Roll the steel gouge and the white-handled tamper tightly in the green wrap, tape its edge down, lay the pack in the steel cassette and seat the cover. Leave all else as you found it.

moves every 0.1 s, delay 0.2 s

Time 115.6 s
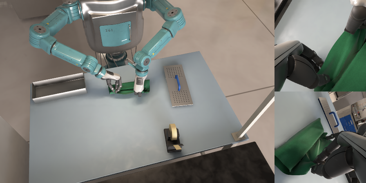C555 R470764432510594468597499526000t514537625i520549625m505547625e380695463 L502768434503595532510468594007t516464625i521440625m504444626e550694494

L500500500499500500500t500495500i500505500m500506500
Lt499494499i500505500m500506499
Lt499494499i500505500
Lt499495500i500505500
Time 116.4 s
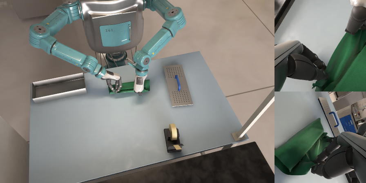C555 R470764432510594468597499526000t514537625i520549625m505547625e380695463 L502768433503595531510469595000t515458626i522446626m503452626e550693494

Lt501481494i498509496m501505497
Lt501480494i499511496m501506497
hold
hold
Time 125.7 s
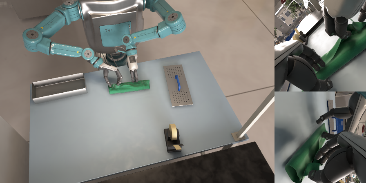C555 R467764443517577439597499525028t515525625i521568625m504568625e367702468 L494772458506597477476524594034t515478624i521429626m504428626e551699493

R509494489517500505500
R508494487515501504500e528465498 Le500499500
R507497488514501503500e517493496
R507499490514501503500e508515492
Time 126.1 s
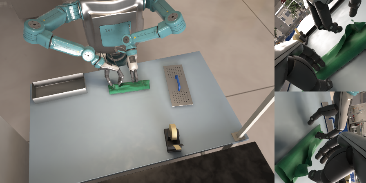C555 R469760440512588455597499525028t515525625i521568625m504568625e378685466 L494772458506597477476524594034t515478624i521429626m504428626e551699493

R508499492514500503500
R509503492514499503500
R511509491512500502500
R510517494509500502500
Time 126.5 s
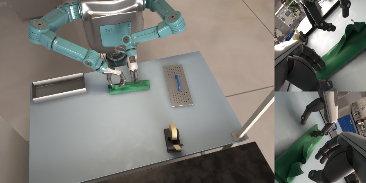C555 R472760437508596473597499525028t515525625i521568625m504568625e382692463 L494772458506597477476524594034t515478624i521429626m504428626e551699493

R506521499
R502518505
R498512510
R497506513e496495502
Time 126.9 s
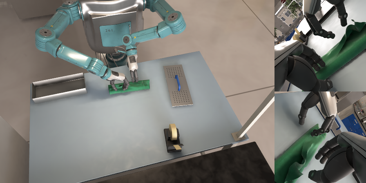C555 R476767436506598484597499525028t515525625i521568625m504568625e387699460 L494772458506597477476524594034t515478624i521429626m504428626e551699493

R496502513e494492503
R497500514e494492503
R497501514e496495502
R497501513e497494502
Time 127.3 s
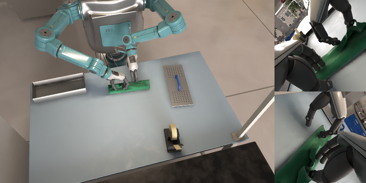C555 R474769441506598483597499525028t515525625i521568625m504568625e385697461 L494771458506597477476524594034t515478624i521429626m504428626e551699493

R496500513e497494502
R497501511e497494502
R498500508e497495502
R499500505e499497501
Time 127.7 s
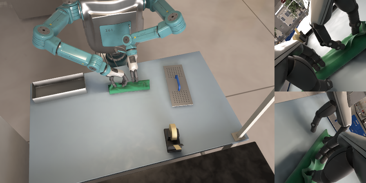C555 R473770446506598483597499525028t515525625i521568625m504568625e384694462 L494772458506597477476524594034t515478624i521429626m504428626e551699493

Re501499500
R500501500
R500500500
hold
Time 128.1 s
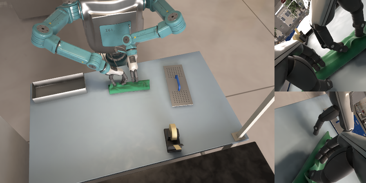C555 R473770448506598483597499525028t515525625i521568625m504568625e384693462 L494772458506597477476524594034t515478624i521429626m504428626e550699493

hold
L500500502
L499500506
R500500502 L498499510
R499500505 L499497512
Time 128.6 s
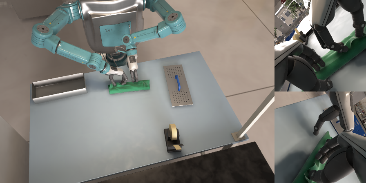C555 R473770448506598483597499525028t515525625i521568625m504568625e384693462 L494771459506597477476524594034t515478624i521429626m504428626e550699493

R498501509 L504490512501500501500
R497502511 L511482511503501501500
R497501512 L522475510504503501500e531476521
R497497511 L530472508504506500500
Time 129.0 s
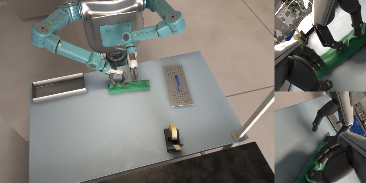C555 R472770451506598483597499525028t515525625i521568625m504568625e383692463 L494769464505597477476523594034t515478624i521429626m504428626e554697495

R497486508 L535471508504509500500
R497475503 L535472508505510501500
R496466496 L530476507504508501500
R495464491e489491507 L522482505503506500500e520496523
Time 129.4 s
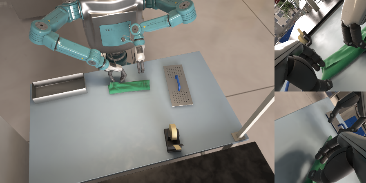C555 R471767454506598483597499525028t515525625i521568625m504568625e381688465 L507757467503598483485517597034t515478624i521429626m504428626e573687511

R496468489e492492506 L512490502e514494520
R498476490e496495504 L504496500500502501500e505497509
R499487494e498498502 Le501497503
Re499498501
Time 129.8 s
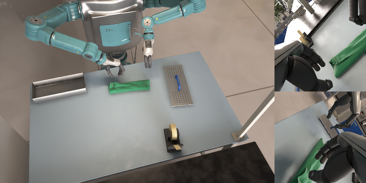C555 R469753451506598483597499525028t515525625i521568625m504568625e377685467 L515751469501599486492514599034t515477624i521429626m504428626e580685521

hold
L500500499
hold
Rt500499500i500502501m500499500
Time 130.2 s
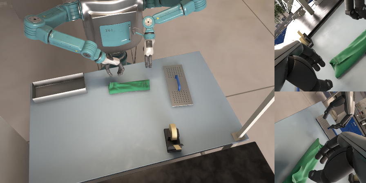C555 R469751450506598483597499525028t515525625i521568625m504568625e377685467 L514751469501599486493514599034t515478624i521429626m504428626e580685521

Rt500492501i499511502m500491494
Rt500478502i497523502m501478477
Rt500471500i495529499m502477461
Rt500471497i495527496m501487460
Rt500481496i498516496m501495475
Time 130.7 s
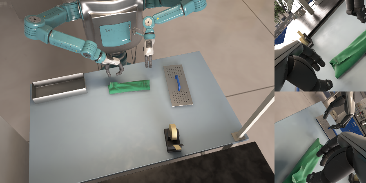C555 R469751450506598483597499525047t515507627i518589628m505548604e377685467 L514751469501599486493514599034t515478624i521429626m504428626e580685521

Ri498508498m501498489
Rm501499494
Ri499501500
Rm500501497
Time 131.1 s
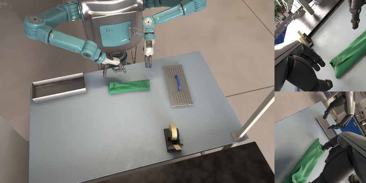C555 R469751450506598483597499525071t515488623i515606623m506543577e377685467 L514751469501599486493514599034t515478624i521429626m504428626e580685521

hold
hold
R492499496502504499500t500510502i500496502 L500493500t500503500i500497500m500497500
R481498491504510499500t500515502i500491502 L501484500t500509500i500491500m500492500
R465496482507518498500t500517501i500489501 L500471500t500514500i500486500m500487500
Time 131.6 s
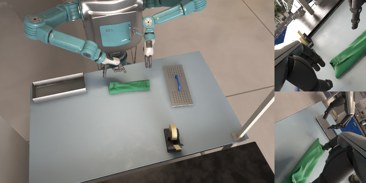C555 R469751450506598483597499524072t515488623i515606624m506544575e376685468 L514751469501599486493514599034t515478624i521429626m504428626e580684522

R452494475509525497500t500512500i500487500e460504522 L500461500t500517500i500484500m500484500
R442494471510529496500t500511500i500488500e457506527 L500455500
R439493471510531495500t500512500i500487500e456514530 L500456500
R438493470510532494500t500516500i500487500 L500466500
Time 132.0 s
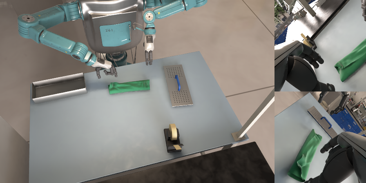C555 R453749442506600492600494496047t515506624i515591625m506544575e360687476 L515738469501599485493515599064t515492624i522413626m504413626e580677527

R438494469510532493500i500488500 L500478500
R438493469510531493500t500509500i500488500 L500489500
R438494471510531493500t500499500i500498500
R438494471508531492500t501504499i501494499m500500498
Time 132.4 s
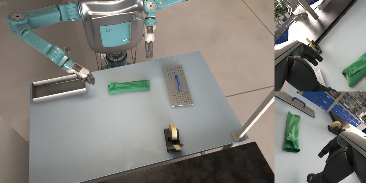C555 R427746429515599503586489451024t515521624i515576625m506544575e345695488 L515725469500599486493514599072t515497624i522410626m504409626e580673531

R437494470507532491500t500501500i500496500m500500499
R437494471507532491500i500497500
R437493471506531490500t500506499i500494499m500500499
R438494471505531490500t500499500i500501500m500500501
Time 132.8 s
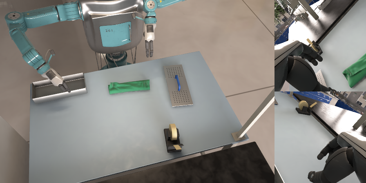C555 R402744417529595505554488417018t515524624i516570625m506544573e338702497 L515725469500599486493514599072t515497624i522410626m504409626e580673531

R438494472504532490500t500504499i500496499m500500501
R438494472504532489500t500499501i500501501e498501505
R438495473503532489500t500503500i500498500e499499501
R439495473502531489500t501507499i501494499m500500497
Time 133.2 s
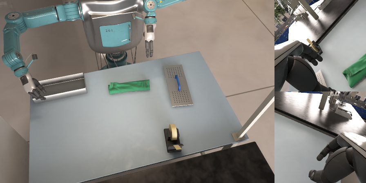C555 R376741405544590496510491401015t515526624i516568625m506543574e336704501 L515725469501599486493514599072t515497624i522410626m504409626e580673531

R439495472501531489500t500499500i499500500m500500501
R439494472499532489500m500500501
R440494473499532489500i499504501
R442494473498531489500
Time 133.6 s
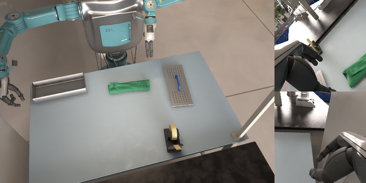C555 R351738393553581477464497407010t516529624i516566625m506543573e337703499 L515725469501599486493514599072t515497624i522410626m504409626e580673531

R442494472497530491500m500501501
R501504497502498499500m500502502
R501504498i500501500m499503504
R500504498503498498500
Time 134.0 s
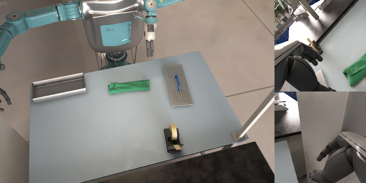C555 R342737388552578464446498416013t515526624i515567625m507541571e337703498 L515725470500599485493515599072t515497624i522410626m504409626e580673531

Rm499504504
Rm500503503
R500503498i499501500
R501503499m500503504
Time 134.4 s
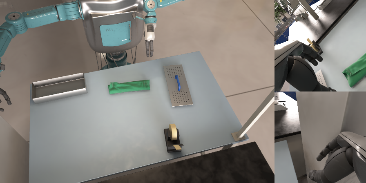C555 R342737389552578465446499416014t515525624i516568625m506542572e337703498 L515725470500599485493515599072t515497624i522410626m504409626e580673531

hold
R502502500m500504504
R502502500i500499500m500504504
R502502501
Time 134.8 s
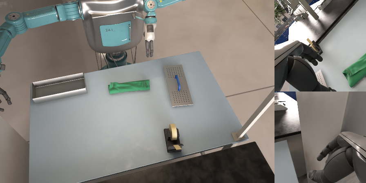C555 R342737389553578465446499416015t515525624i515569625m506543573e337703498 L515725470500599485493514599072t515497624i522410626m504409626e580673531

Rm500503503
R502501501
R503500501
R504500501
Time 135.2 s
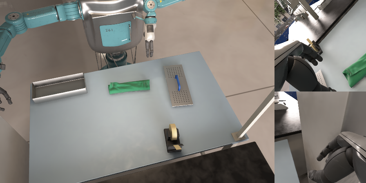C555 R343737390553578466446500416016t515525624i515568625m506545576e337704499 L515725469501599486493514599072t515497624i522410626m504409626e580673531

R507499504
R511498508
R516497514m500499499
R519496517m500498498
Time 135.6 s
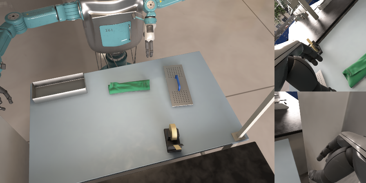C555 R344737391554578467447501415017t515525624i515568625m506547577e336704501 L515725469501599486493514599072t515497624i522410626m504409626e580673531

R520496519
R519496518
R516497515m500499499
R512497511m500499499
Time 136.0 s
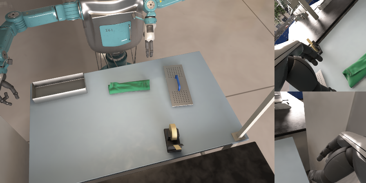C555 R352735398554578467447500415016t515525624i515568625m506545576e333708508 L515725469501599486493514599072t515497624i522410626m504409626e580673531

hold
Rm500499499
hold
hold
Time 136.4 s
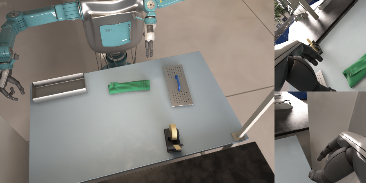C555 R356734402554578467447500415015t515525624i515568625m506544575e332709510 L515725469501599486493514599072t515497624i522410626m504409626e580673531

B500500501
B500500506
B501499515
B502498525
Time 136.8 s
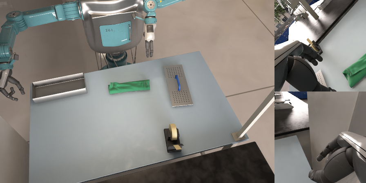C555 R357734401554578468448501415015t515525624i515568625m506544574e332709509 L515725470501599486492514599072t515497624i522410626m504409626e580673532

B503498535
B503497544
B504497553
B505496560
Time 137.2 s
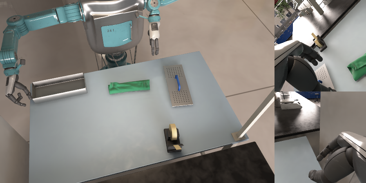C555 R374734391557578473457501410015t515525624i515568625m506544574e339709496 L525725475502599486482514597072t515497624i522410626m504409626e583673543

B505496566
B505496571
R500500501 B506496575
B506495579
